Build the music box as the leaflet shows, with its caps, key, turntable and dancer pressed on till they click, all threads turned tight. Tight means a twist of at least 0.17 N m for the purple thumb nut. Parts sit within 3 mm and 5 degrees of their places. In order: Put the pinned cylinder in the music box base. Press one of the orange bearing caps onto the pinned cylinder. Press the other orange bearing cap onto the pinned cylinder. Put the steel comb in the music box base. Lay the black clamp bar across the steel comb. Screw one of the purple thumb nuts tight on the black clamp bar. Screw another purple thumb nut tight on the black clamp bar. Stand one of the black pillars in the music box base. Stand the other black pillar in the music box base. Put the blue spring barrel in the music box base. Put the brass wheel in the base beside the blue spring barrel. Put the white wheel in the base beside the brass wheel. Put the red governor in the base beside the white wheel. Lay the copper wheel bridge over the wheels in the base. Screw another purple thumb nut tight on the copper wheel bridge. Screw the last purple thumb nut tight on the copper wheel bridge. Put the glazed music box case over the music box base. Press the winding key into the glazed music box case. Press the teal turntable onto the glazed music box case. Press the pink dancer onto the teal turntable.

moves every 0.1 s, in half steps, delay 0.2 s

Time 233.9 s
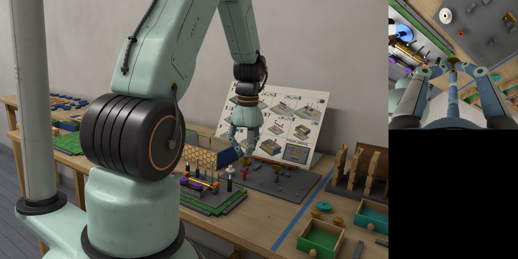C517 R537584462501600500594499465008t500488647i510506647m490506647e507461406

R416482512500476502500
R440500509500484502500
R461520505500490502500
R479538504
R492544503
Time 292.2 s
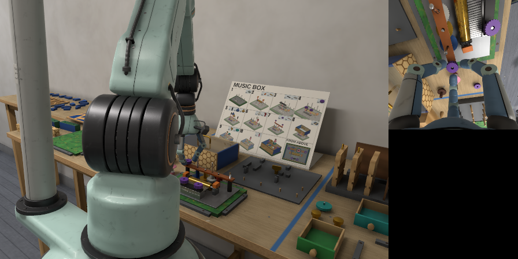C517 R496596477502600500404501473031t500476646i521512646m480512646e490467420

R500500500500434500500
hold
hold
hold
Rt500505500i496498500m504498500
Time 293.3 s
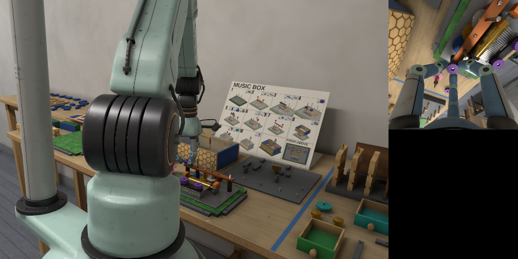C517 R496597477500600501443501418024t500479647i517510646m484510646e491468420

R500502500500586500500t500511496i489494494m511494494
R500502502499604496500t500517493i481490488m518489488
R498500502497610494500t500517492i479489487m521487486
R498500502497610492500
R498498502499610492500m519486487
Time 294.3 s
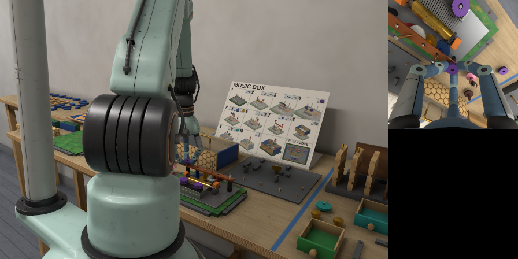C517 R496597477505600497417506555019t500481646i514508645m487509646e489469422

R502498498509608505500
R502498498507608505500
R500498498505608505500
R500498498504608502500
R500498498502602502500
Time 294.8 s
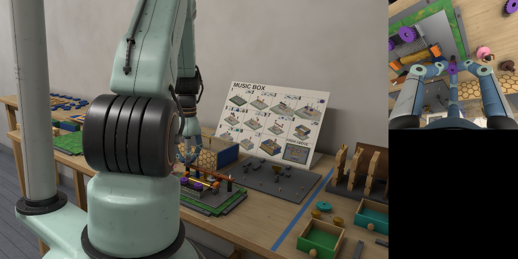C517 R496597477501600500513500599019t500481646i514508645m486509646e491468421

R500498498500564502500
R498498498500522500500t500516492i480491489m519486488
hold
hold
Rt500512495i485492492m515488491
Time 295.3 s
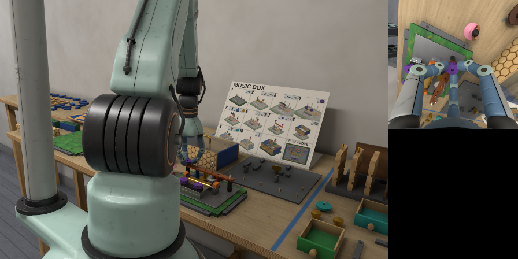C517 R497597477500600501566499575019t500481646i514508646m486509646e491468421

Rt500504498i495497497m505496497
R500498500500496500500t500499500i501500500m499500500
R500500500500488500500t500497500i503501500m498501500
R500500500500452500500t500496500i503501500m497502500
R498498500500414500500
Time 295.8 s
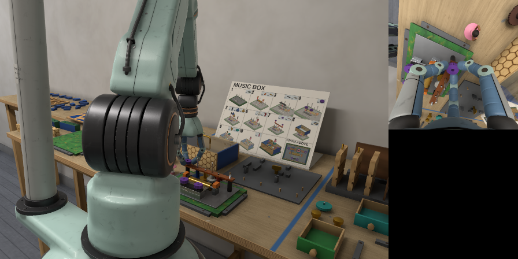C517 R497597477500600501565499576022t500480646i515510646m484510647e491468421

R498494500498396498500t500499500
R498490500495390495500i503501500m498501500
R498486502493390495500t500500501m498500500
R498486502491390495500t500499501m498500500
R498492500492392497500
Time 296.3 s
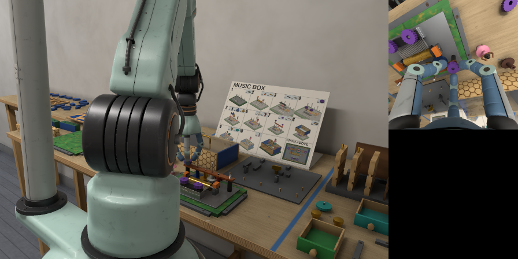C517 R496595477502600499487501599028t500477646i519511646m481512647e490467420

R498498500494392501500t500499500i501501500
R500500500494392503500
R500502498496392503500
R500506498497390506500
R500510498499392508500
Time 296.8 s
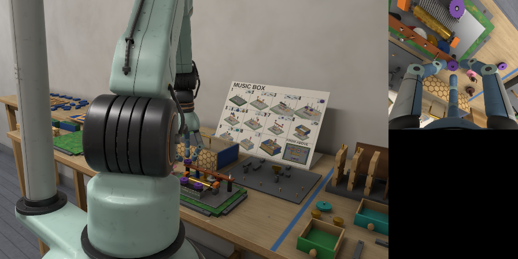C517 R496594477505600497409506541031t500476647i521512646m480512647e489467420

R502514498503392508500
R502512498503392508500
R502508498501390504500
R500504500502398502500
R500500500502436500500
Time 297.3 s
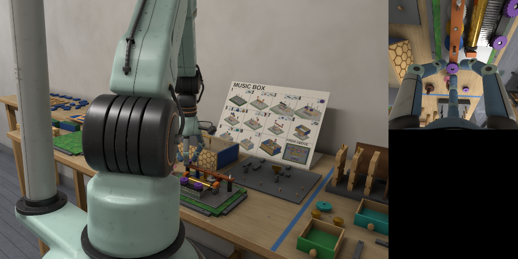C517 R496597476500600501417500445032t500476647i521512646m480512647e490467420

R500500500500476500500
hold
hold
R500500500500502500500t500505500i497498500m505497500
R500500500500504500500
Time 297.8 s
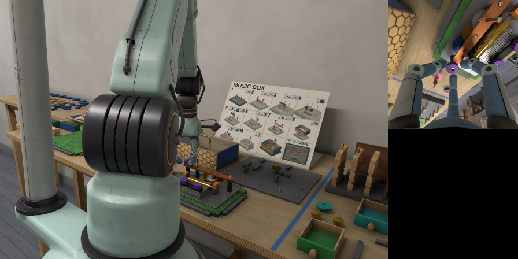C517 R496597476500600501444501417032t500476647i521512646m480512647e491468421

Rt500505500i497498501
R500500500500502500500t500500499i496498501m505497500
R500500498500502500500t500499500i496498500m505497500
R500500498500510500500i495497500m502498500
R500500500500546500500t500504499i496498498m504497498
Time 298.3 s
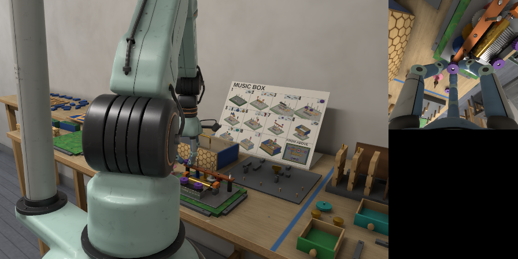C517 R496597477500600501442501418023t500479647i517510647m485509647e491468421

R500500502500586500500t500511496i488494494m512493493
R500500502499606496500t500514494i484492491m517490490
R498500502497608494500t500515493i482491490m518488488
R498500502497610492500t500515493i481490489m520486487
R500498502499610490500t500517491i479490487m521485485
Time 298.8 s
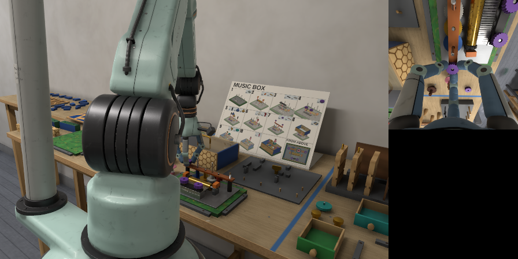C517 R496597477501600500405501468019t500481646i515508647m486509647e490468421

R500498502501608492500m520485486
R500498500504610497500
R500498500504610497500
R502498498504610497500
R502498498508608501500
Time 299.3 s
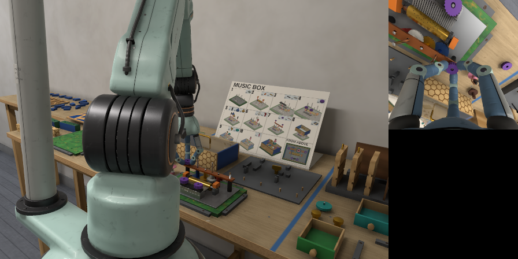C517 R496597477505600497430506571018t500481646i514508646m486509647e489469422

R502498498509610505500
R502498498507610505500
R500498498505608505500
R500498498504610502500
R500498498502602502500
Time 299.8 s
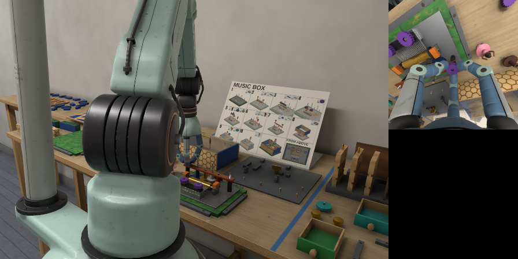C517 R496597477501600500513500599018t500481646i514508646m486509647e490468421

R498498498500564502500
R498498498500524500500t500516492i480490488m521484485
hold
hold
Rt500512495i485492492m516487490
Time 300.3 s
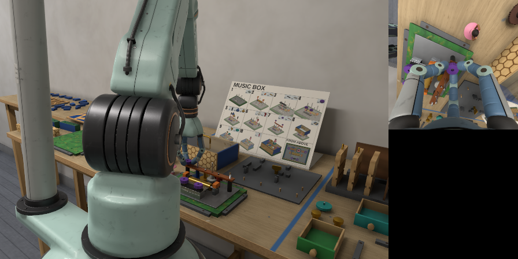C517 R497597477500600501567499575018t500481646i514509646m486509647e491468421

Rt500504498i495497497m506495497
R498498498500496500500t500499500i501500500m499501500
R498498500500488500500t500497500i503501500m498502500
R498498500500452500500t500496500i503502500m497502500
R498498500500414500500
R500494500498394498500t500499500
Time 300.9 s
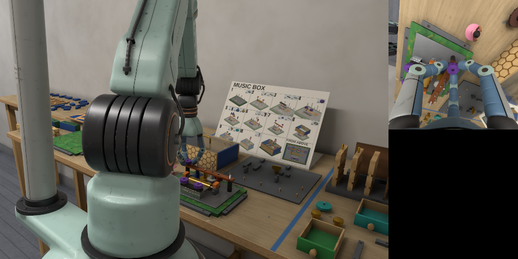C517 R496597477500600501561499580024t500479646i516510647m483511647e491468421

R500490502495390495500t500501500
R498488502491390495500t500501500i502501500m497501499
R496488501491392495500t500499501
R498492500492392497500i502500500
R500496500494392501500m499500500
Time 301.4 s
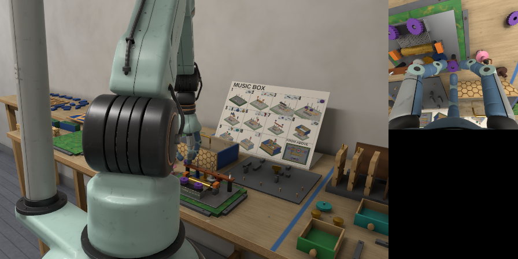C517 R496595477504600498468503595028t500478646i519512647m481512647e490467420

R500500498494392503500i501500500
R500502498495390505500
R500506498497392506500
R500510498501392508500
R500512498503390508500
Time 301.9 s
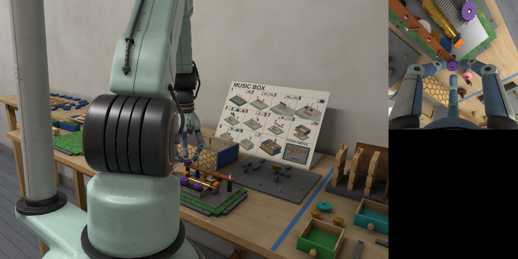C517 R496595477504600498401505512032t500476647i520512647m479512646e489467420

R502512498503390508500
R502508500501390504500
R500504500500398500500
R500502500500436500500
R500500500500476500500
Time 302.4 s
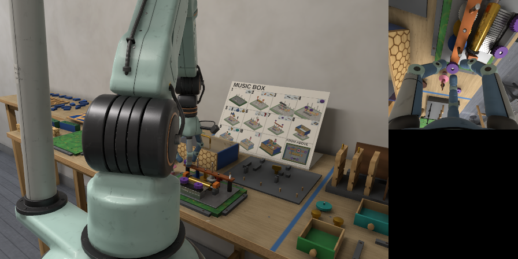C517 R496597477500600501429501430032t500476647i520512647m479512646e491468420

hold
hold
Rt500506500i496497500m504497500
R500500500500502500500
Rt500506500i496497500
R500500498500504500500t500500499i495498500m504498500
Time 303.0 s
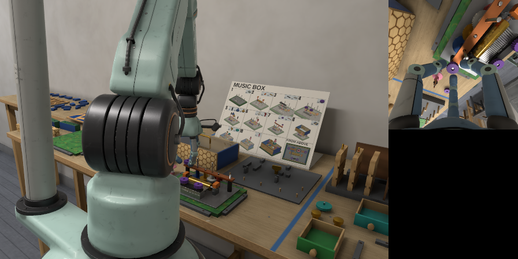C517 R496597476500600501444501417030t500477647i520512647m480512646e491468420

Ri498499500m504498500
R498500500500510500500i500500499m504498500
R498500500500546500500t500505498i495497497m503498498
R500500500500586500500t500512495i486493493m511494494
R500500502498604498500t500518492i480489489m516490489
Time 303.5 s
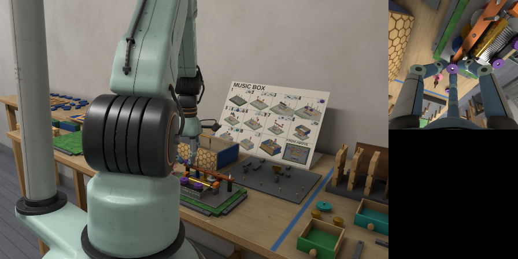C517 R496597476500600501440501420023t500479647i517509647m485509647e491468420

R500500502497608494500t500516493i482490490m515490490
R498500502497608492500t500517492i481489489m517488489
R498498502499608490500t500518492i480488488m519487488
R500498502501608492500t500518491
R500500500505610495500m518487488
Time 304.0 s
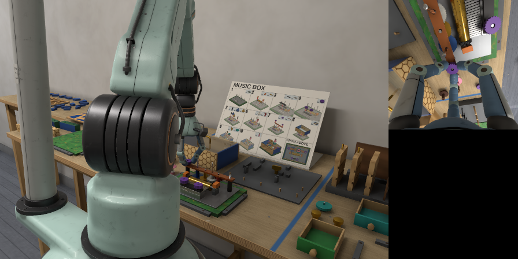C517 R496597477503600498400503498019t500481646i514508646m486509646e489468421

R500498500506612497500m518486488
R500498500506608497500
R502500498506608501500
R502498498507608505500
R502498498507610505500
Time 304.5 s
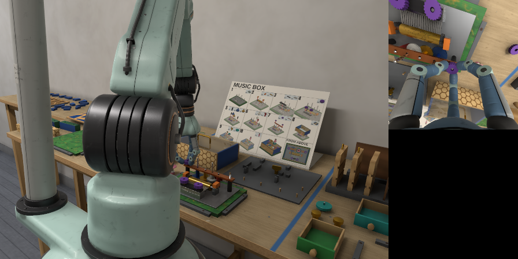C517 R496597477505600497446505584018t500481647i514508646m486509646e489469422

R502498498507608505500
R500498498504608502500
R500498498502602502500
R500500498500564500500
R498498498500524500500m519485487
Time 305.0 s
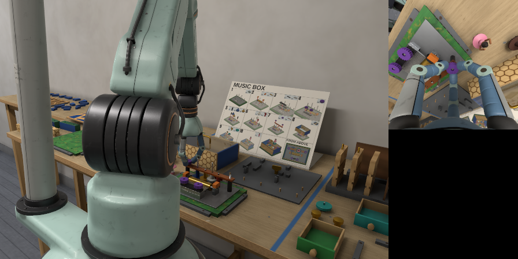C517 R497597477500600501551499586018t500481646i514508646m485509646e491468421

R498498498
hold
Rt500513494i485490491m515488490
R498500498t500504498i495497497m505496497
Rt500499500i501500500m499500500
R498500498500496500500t500497500i503501500m497501500
R498500498500488500500t500495500i503501500m496502500
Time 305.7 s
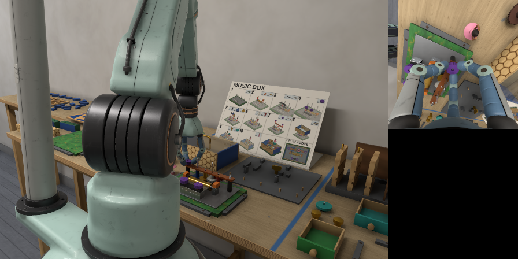C517 R497597477500600501567499575020t500481646i515509646m485510646e491468421

R498500498500450500500
R500498500500408500500t500499500
R500494500496388498500
R500488502495386495500t500501500i502501500m499500500
R498486502493384495500t500499500i503501500m499500500
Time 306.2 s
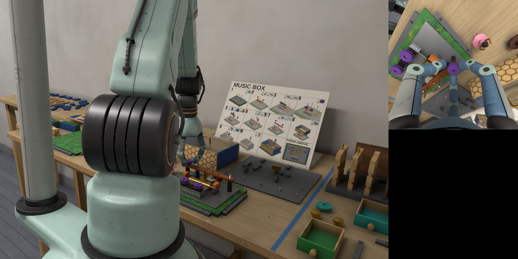C517 R496597476500600500516500599028t500477646i518511646m481512646e491468420

R498488502491386495500
R500494500492386497500m499500500
R500498500494388501500
R500500500494386503500
R500502500495386505500
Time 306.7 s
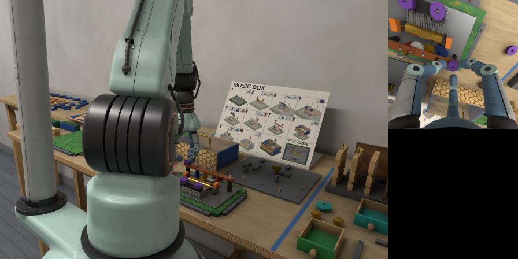C517 R496594477505600497428506569031t500476646i520512646m480512646e489467420

R500510500499384508500
R502516498503384510500
R502514498503386508500
R500508500503392504500
R500504500502432502500
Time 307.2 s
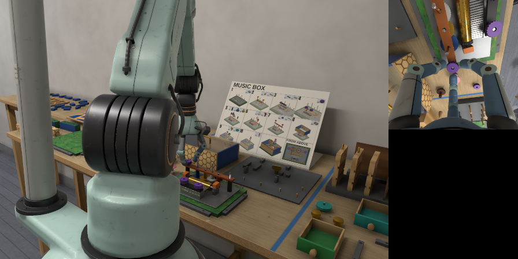C517 R496596477501600500405501470031t500476646i521512646m479512646e490467420

R500502500500476500500
hold
hold
Rt500504500i496498500m504498500
R500500500500502500500
Rt500504500i496498500m504498500
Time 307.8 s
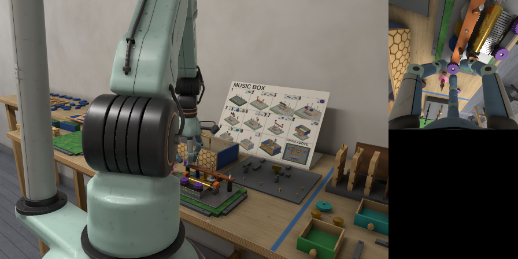C517 R496597477500600501424501435031t500476646i521512646m479512646e491468421

R500500500500504500500t500504500i496498500m504497500
Rt500504500i496498500m504497500
R500500500500510500500t500499500i500500499m504497500
R500500500498546500500t500508496i489494494m510494494
R500500500498584498500t500517492i479488487m520488487
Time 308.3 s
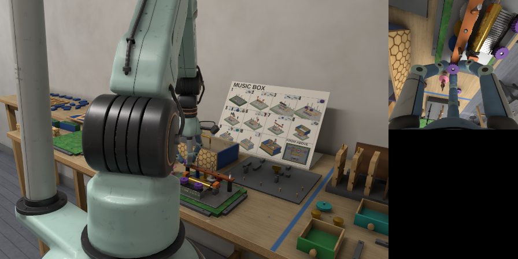C517 R496597477500600501423501436022t500481647i517510647m484509647e491468421

R500500502497604492500t500518491i478488487m521487486
R498498502497606490500t500518491i478487487m521487486
R498498500499608492500t500520489i476485484m523485483
R500498498503608494500t500522487i473484481m525484481
R500498498505608495500t500520489i476487484m522485484
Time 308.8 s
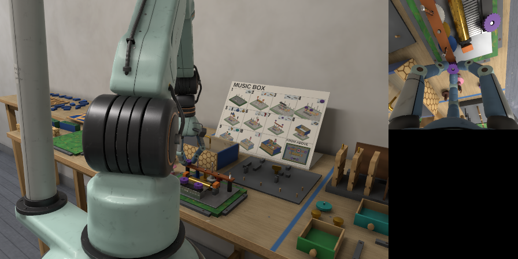C517 R496597477504600498400504503019t500482646i515509646m487509646e489469422

R500498498506608497500i475488484m521483484
R500500498506608499500t500522488i472488482m522480482
R500498498506602501500i472489482
R500498498504564500500i471490482m522479482
Rm521478482
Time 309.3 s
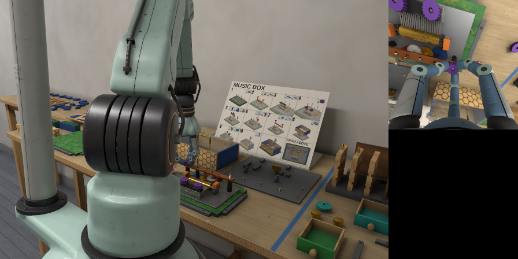C517 R496597477505600498449505586018t500482646i516505645m488511646e489469422

hold
Ri471492482m520476481
R498498498502506500500
R500498498503538504500
R500498498505566507500i471492482m520475481
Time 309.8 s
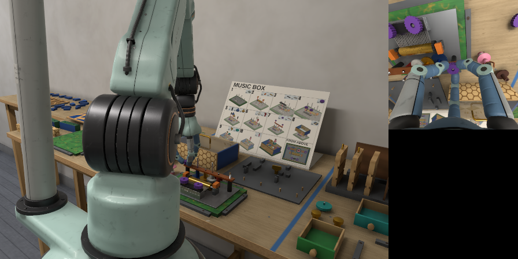C517 R496597477504600498475503597018t500482646i516505645m488512646e489469422

R500498498505550505500
hold
Ri470493482m520473480
R498498498500502500500
hold
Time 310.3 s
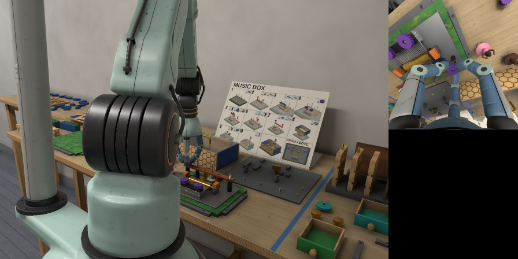C517 R496597477500600501507499600018t500482646i516506645m488512646e491468421

Rt501522488i470494482m519472480
Rt501517491i478492488m518480485
Rt500506498i492498497m506493497
Rt500499500i501500500m500501500
Rt500497500i502502500m497501500
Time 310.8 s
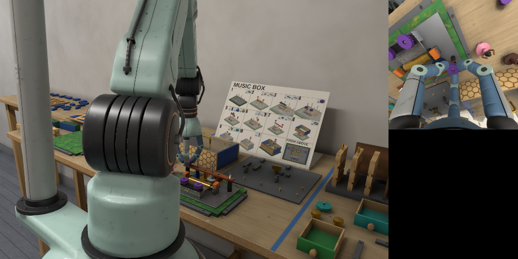C517 R496597477500600501507499600018t500482646i515506645m487511646e491468421

Rt500495500i504502500m496501500
R500500500t500493500i505504500m493500500
Rt500496501i504504501m493499500
Rm495499500
R500498500i500502500m498499500
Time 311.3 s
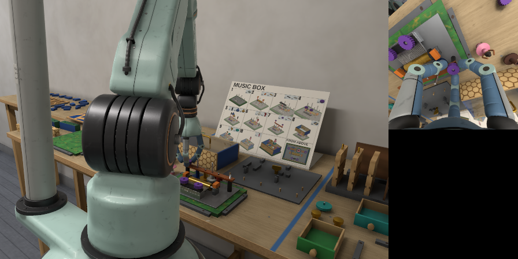C517 R496597477500600501508499600028t500477646i520508646m483514646e491468421

R500482500
R498466502i500501500
R492464503500494500500
R479472506500486500500
R450490512500466500500
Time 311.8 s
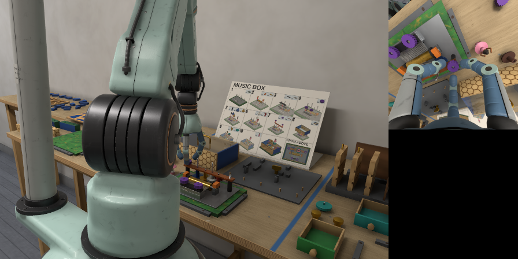C517 R496592477500600501507499600033t500475647i521512646m478513646e490465418

R421506519500446500500
R403516522498434500500
R398520524498430500500
R400518524500432500500
R409516521500438500500
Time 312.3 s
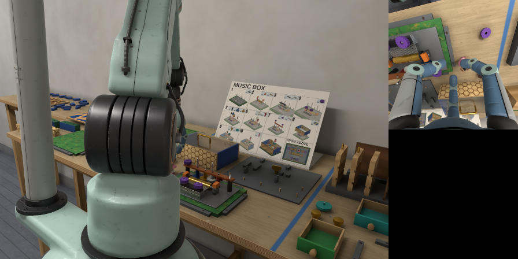C517 R481592480500600500471500596034t500475647i521512647m478513646e483466420

R430514516500452500500
R452512510502466502500
R475512507502482502500
R489512505500494500500
R496510501500498500500
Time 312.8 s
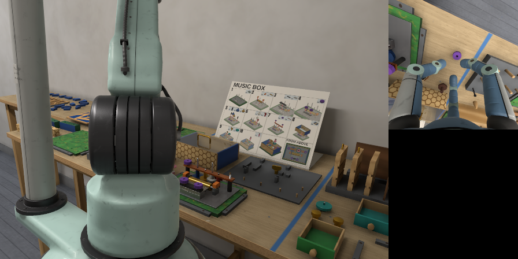C517 R459596485501600500428500570034t500475647i521512647m478513646e472472425

hold
hold
hold
hold
R500512500
R502528498
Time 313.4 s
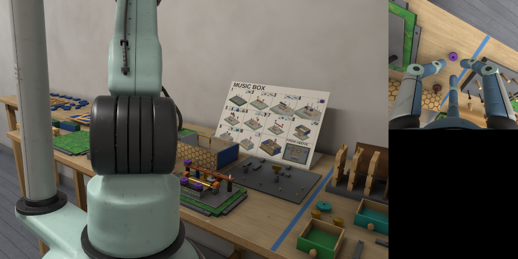C517 R458598486501600501426500567034t500475647i521512647m478513646e471473426

R502542498
R502548500
R500546500502500502500
R500534500
R500526500
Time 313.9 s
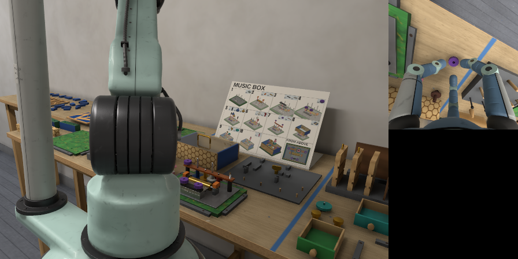C517 R458606485501600501426500567034t500475647i521512647m478513646e470477430

R500520500
R500510500
hold
hold
Rt500506500i496498500m504497500
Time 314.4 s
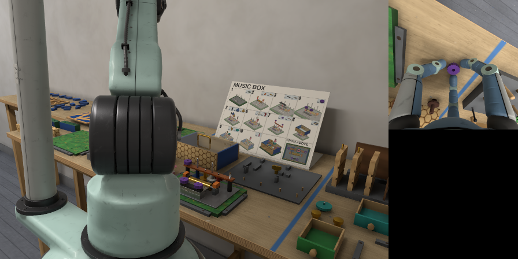C517 R458612486500600501426499567033t500475647i521512647m478513646e470481433

hold
Rt500506500i495498500m504497500
Rt500506500i495498500m504497500
Rt500506500i495498500m504498500
Rt500502499i498499499m502499499
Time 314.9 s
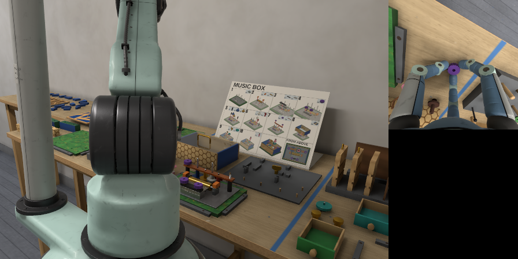C517 R458612485500600501426499567024t500481647i518510647m482510647e470481433

Rt500505497i493495496m508496496
Rt500510494i486491492m514492492
Rt500513493i483490490m517490490
Rm516491491
Ri484491491
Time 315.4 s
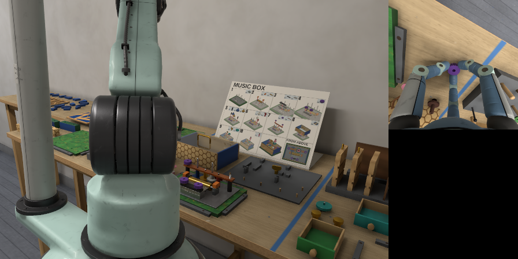C517 R458612486500600501426499567020t500484646i516509646m484510646e470481433

hold
Rm515490491
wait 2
R500484500
R500462500
R502432498
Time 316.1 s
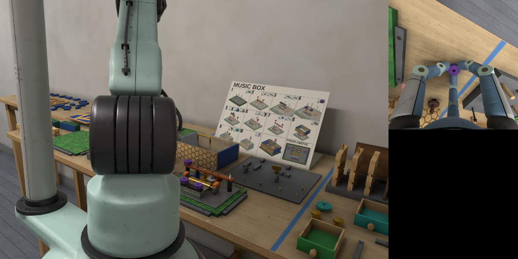C517 R458612485500600501426499567019t500484646i516509646m484509646e470480432

R509414495498498500500
R528422487498484500500
R549442480500468500500
R570464468500454500500
R590476459498442498500
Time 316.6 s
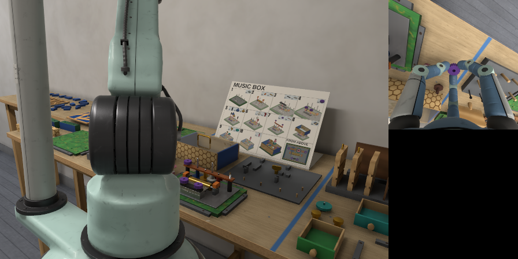C517 R461595484500600501423499563019t500484646i516509646m484509646e473470424

R596482453498438498500
R598484454500436500500i483492491m515491492
R596486455500438500500
R596484457498438498500
R596484455498436498500
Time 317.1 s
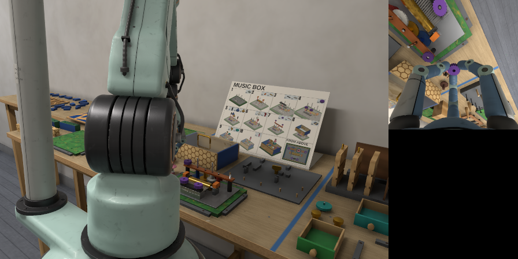C517 R484588473499600502401499517019t500484646i516509646m484509646e485461414

R596486455498438498500
R596484455500436498500
R594486457500438498500
R581494462500442498500
R568502468498448498500
